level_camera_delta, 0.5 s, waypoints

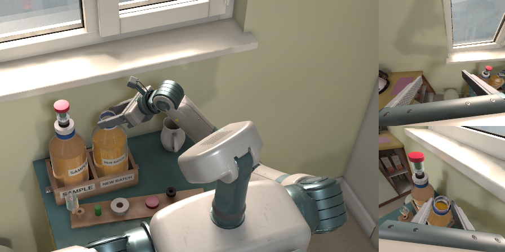R -182 1332 1314, -69 66 31, 41 0 91, 57. L -512 974 941, -43 59 69, 87 5 49, 128. Base. Camera 1598, 3 72 69, 100 -5 0

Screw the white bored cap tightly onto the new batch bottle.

R501502500500500500513 L500500500500500500500 B500500500
